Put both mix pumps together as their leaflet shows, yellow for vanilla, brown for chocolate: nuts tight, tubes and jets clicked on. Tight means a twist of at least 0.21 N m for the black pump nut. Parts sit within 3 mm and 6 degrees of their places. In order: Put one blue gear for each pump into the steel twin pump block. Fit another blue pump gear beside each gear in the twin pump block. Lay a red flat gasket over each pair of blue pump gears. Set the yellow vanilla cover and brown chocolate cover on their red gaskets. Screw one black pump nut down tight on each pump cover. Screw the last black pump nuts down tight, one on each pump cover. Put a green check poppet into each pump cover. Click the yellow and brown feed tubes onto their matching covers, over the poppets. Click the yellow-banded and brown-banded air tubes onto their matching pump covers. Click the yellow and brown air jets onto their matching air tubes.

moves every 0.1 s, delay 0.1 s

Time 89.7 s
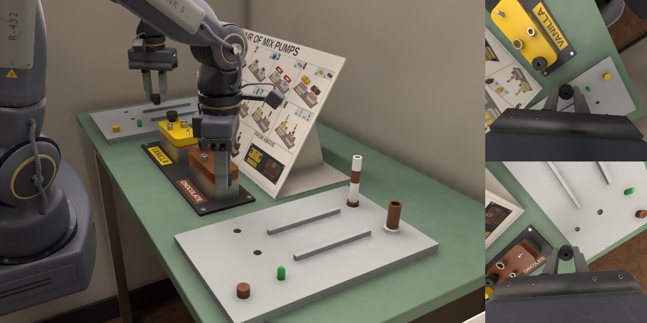C525 R491592425500600500495500400027e441487388 L448589528500600500401500517027e381490519

R500490537500469500500e507501521 L529489453500463499500
R499491535500471500500 L529492453500463499500
R499494530501474500500 L529495453500464500500
R499500524501478500500 L526502457500466500500
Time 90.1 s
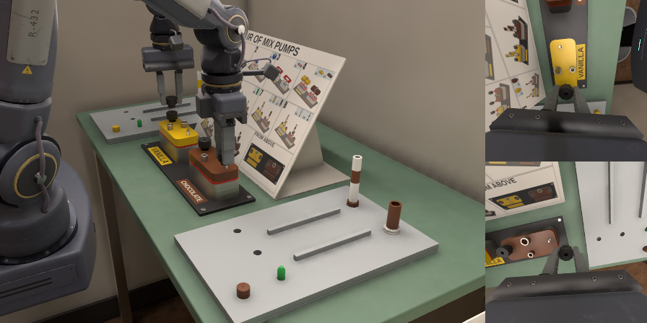C525 R491588441500600499539499408027e444487396 L460585509500600500407500464027e391489513

R500505516500484500500 L520511468500472499500
R499508511500488500500 L513516479500478499500
R499508504500494500500 L505516491499486499500
R499505501 L501512497499493500500
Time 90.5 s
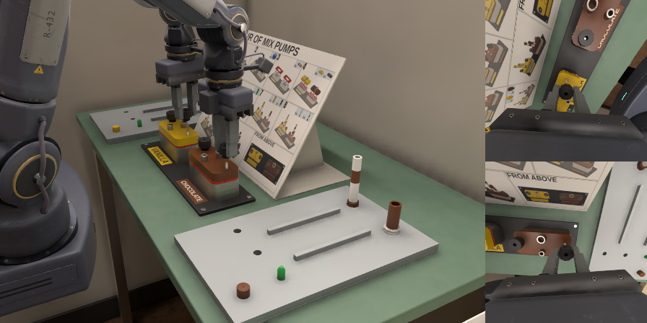C525 R492590449500600500561500421027e447488401 L469588494500600500429500429027e402491505

L499505499500497500500
R499500499500500500500 L499500500
hold
hold
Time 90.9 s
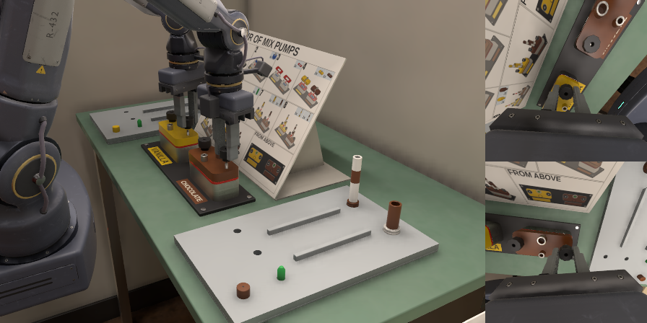C525 R492592449500600500563500422027e448489401 L469592493500600500435500424027e404491504

R499500500 L499500500
R498501500e504502497 L499501500500501500500
R498503499e506503496 L498502500
R499504499e506502498 L499503500
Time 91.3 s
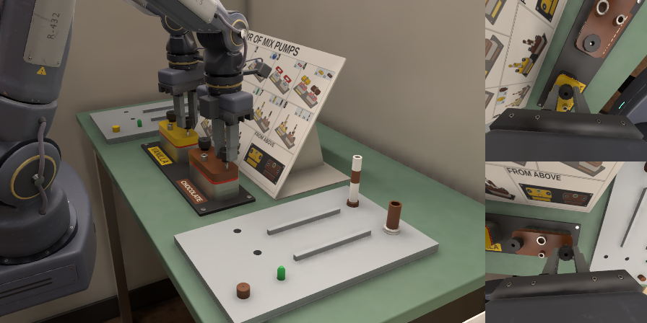C525 R492592449500600500563500422027e449489401 L469592493500600500434500425027e404491504

R499503500e505502500 L499504500
R499503500e503501501 L499504500
R499503500 L499503500
R499502500 L499502500
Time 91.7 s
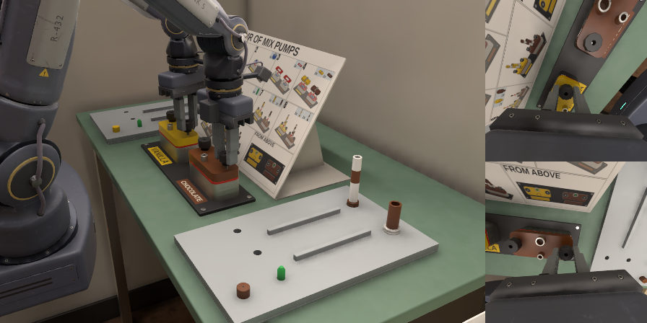C525 R492594449500600500563500422027e450490400 L469594493500600500434500425027e404492504

R499502499 L499502500
R499502499 L499502500
R499501499
R499501499 L499501499
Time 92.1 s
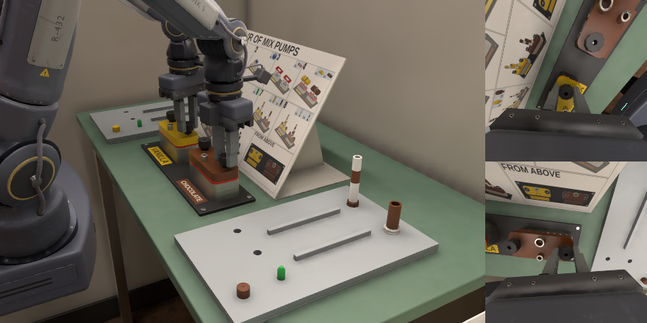C525 R492595449500600500563500422027e451490401 L469595494500600500434500425027e405492504

R499501499 L499501499
hold
hold
R499501499500516501500 L499500500500517500500
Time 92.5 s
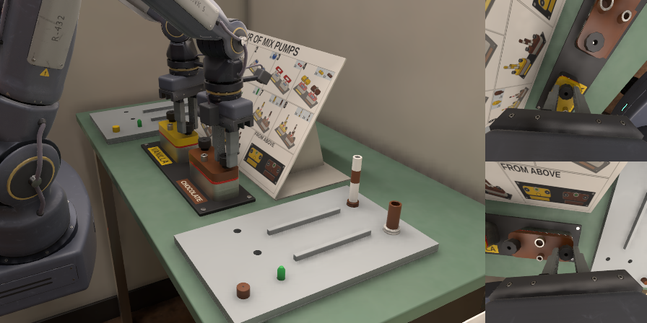C525 R492595449500600500563500422027e451490401 L469595494500600500434500425027e405492504

R499501499500534500500 L499500499500534500500
R499501499500547500500 L499500499500547500500
R499501499500553500500 L499500499500553500500e500505517
R499501499499556500500e491498514 L499500499500555500500
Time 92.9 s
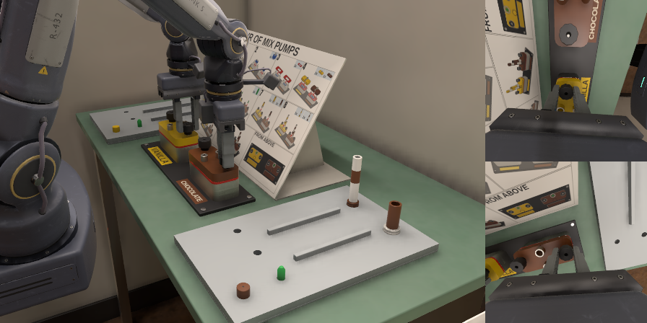C525 R492595449500600500517500401027e450489402 L469595494500600500405500468027e405493507

R499501499499558500500 L498500499500556500500
R499501498499558500500 L498500499500557500500
R499501498499558500500e491499516 L498500499500557500500
R499501498499557500500 L498500499499556500500
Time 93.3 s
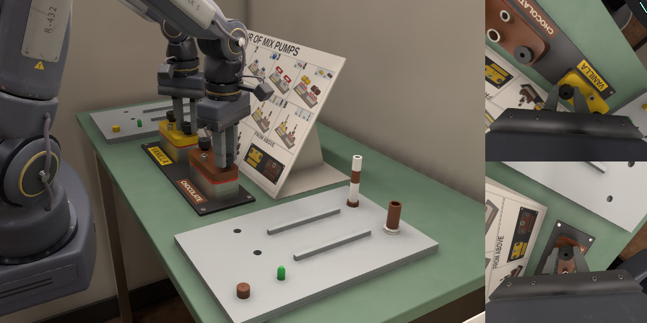C525 R492595449500600500439500421027e446488407 L469595494500600500412500548027e405495514

R499501498499557500500 L498500499499556500500
R499501498499557500500e489500519 L498500499500556500500
R499501498499557500500 L498500499500556500500
R499501497499557500500 L498500499500556500500
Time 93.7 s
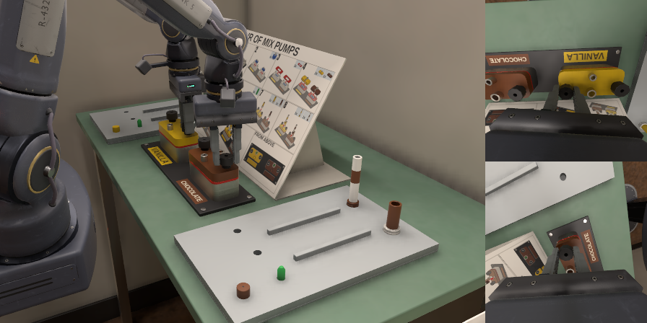C525 R492595449500600500400500492027e441488413 L469595494500600500476500597027e406498519

R499501497499557500500e488502522 L498500499500556500500e503510517
R498501497499557500500 L498500499500556501500
R498501498499557500500 L498500500500557501500
R498501498499557501500e486507527 L498500500500557500500
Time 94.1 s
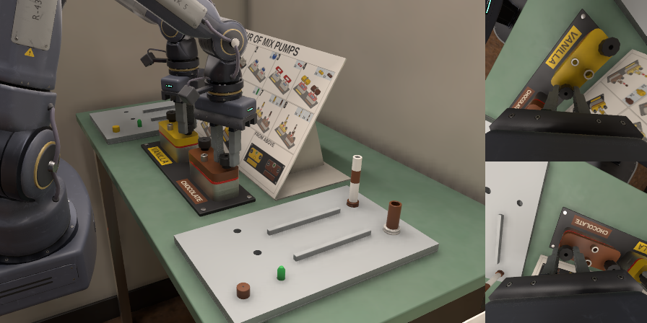C525 R492595449500600500426500567027e436488421 L469595494500600500555500584027e407501526

R498501498499558501500 L498500500500557500500
R498501498499558500500 L498500500500556501500
R498501498499557500500e486511529 L498500500500555501500
R498501498499558500500 L498500500500557500500
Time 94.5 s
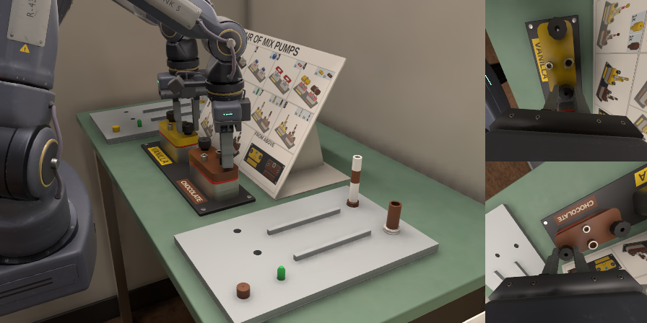C525 R492595449500600500501500600027e430491431 L469595494500600500599500516027e407505531

R498501498499557500500 L498500500500556500500e504515515
R498501498499557500500 L499500500500556500500
R498501499499556500500e488519531 L499500500500555500500
R498501499499551500500 L499500500500551500500
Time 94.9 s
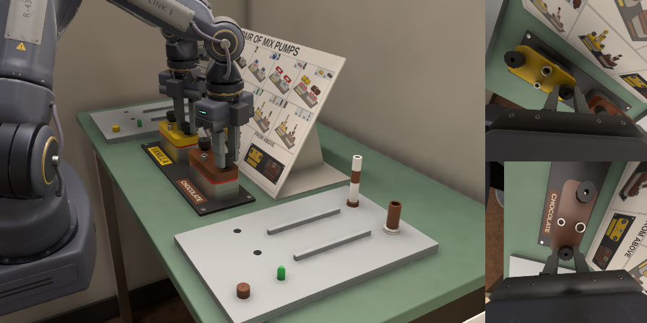C525 R492595449500600500574500568027e425496442 L469595494500600500579500438027e409511537

R498501499499543500500 L499500500500542500500
R498501499499525500500 L499500500500525500500
R498501499499510500500
hold
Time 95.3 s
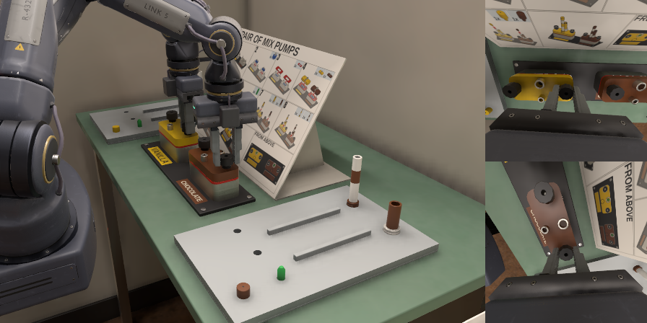C525 R492595449500600500597500524027e421502451 L469595494500600500539500408027e410515540

hold
R499499499500500500500
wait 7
R499499499500500500515 L498500500500499500514
R499499499500500500508 L498500500500499500509
hold
hold
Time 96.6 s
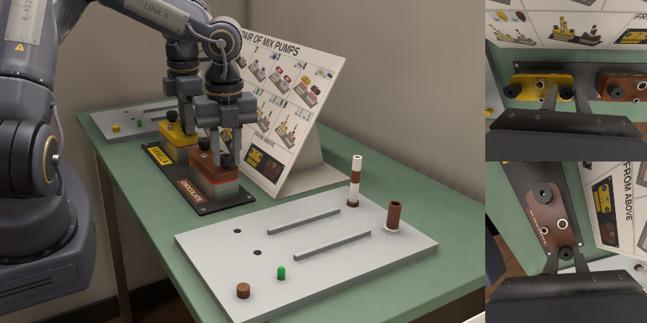C525 R492595449500600500597500523032e421502451 L469596494500600500539500408038e410515540

L500499499
R500500500
hold
R499500499500490500500 L499500499500490500500
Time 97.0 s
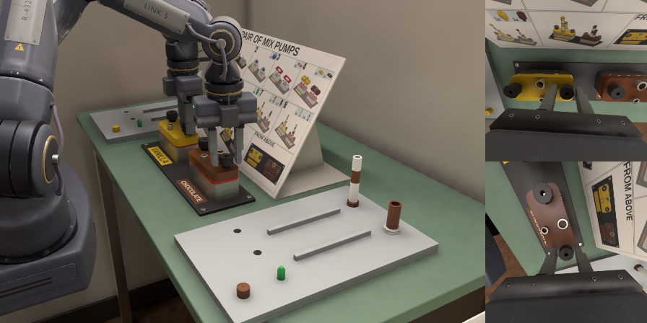C525 R492595449500600500597500523035e421502451 L469595494500600500539500408036e410515541

R498500499500474500500 L499500499500474500500
R499500499500459501500 L499499498501459500500
R499500499500450501500 L500499499501450500500
R500500499500445500500e512486476 L500499499500445500500
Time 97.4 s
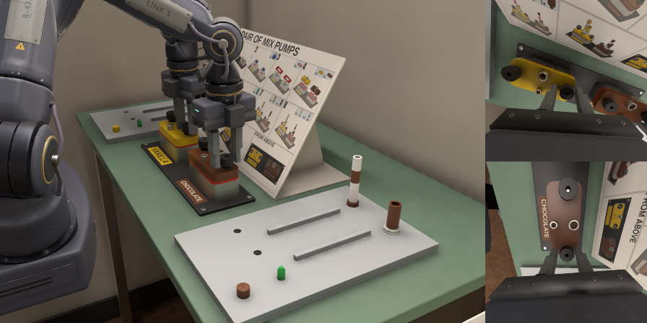C525 R492596449499600499578501563035e423499446 L469596494500600500575500434036e409512538

R499499499501445500500 L500499499500445500500
R499499499500444500500 L499499499500444500500e498490489
R500499499500444500500 L499499499500443500500
R500500500500444500500e515492478 L499499500500444500500
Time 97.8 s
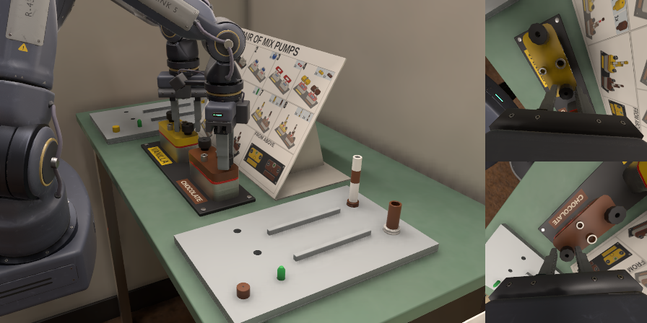C525 R492596449500600499507501600035e429492435 L469595493500600500600500509036e408507533

R499499500501445500500 L499499500500445500500
R499499499500445500500 L499499499500445500500
R499499499500444500500 L499499499500443500500
R499499500500444500500e514497482 L500499499500444500500
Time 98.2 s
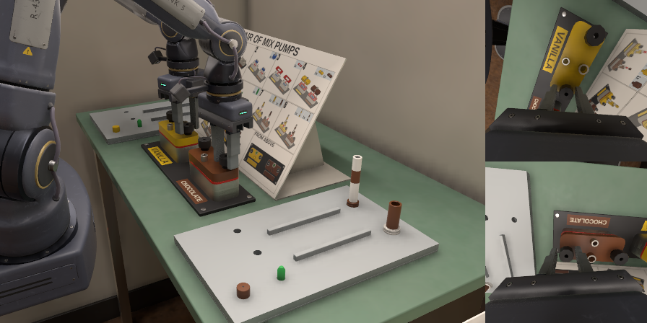C525 R492596449500600499432500574035e435489424 L469595494500600500562500579036e407502527

R499499500500444501500 L499500500500444500500e500494489
R499500500500443501500 L499500500500443500500
R500500499500445500500 L499500499500444500500
R499499499501445500500e511500485 L499499499500445500500
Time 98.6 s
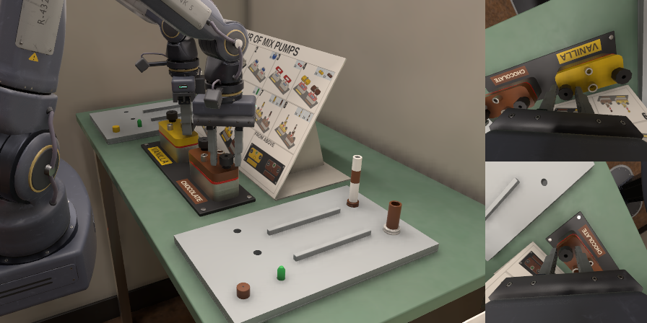C525 R492596449499600499400499501035e440488416 L469596494500600500484500599036e406499522

R499499499501444500500 L499499500500444500500
R499499500500445500500 L499499500500445500500
R499500500500444500500 L500499499500444500500
R499500500500444500500 L499499499500444500500
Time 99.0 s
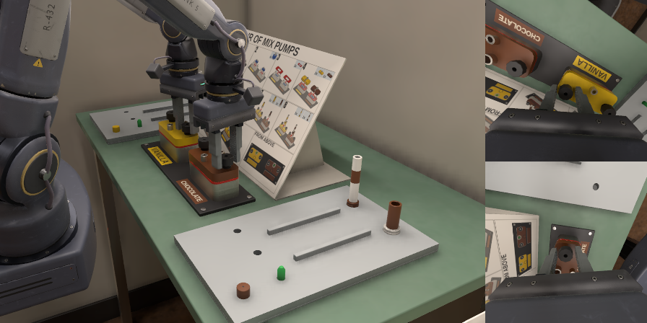C525 R492596449500600500432500427035e445488409 L469595494500600500417500555036e406496515

R499499499500444500500e508502490 L499499500500444500500e501496489
R499499499501448500500 L499500500500447500500
R499499500501454500500 L499500500500454500500
R499500500500468500500 L499499499500468500500
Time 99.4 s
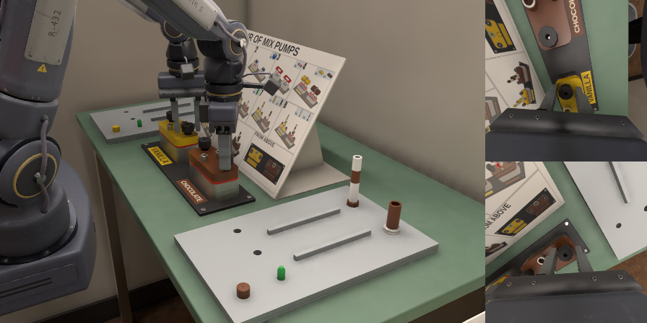C525 R492596449500600500503500400035e448489404 L469596494500600500402500480036e405494510

R499499500500486500500 L499499499500486500500
hold
hold
R499500500500500500465 L499500500500500500465
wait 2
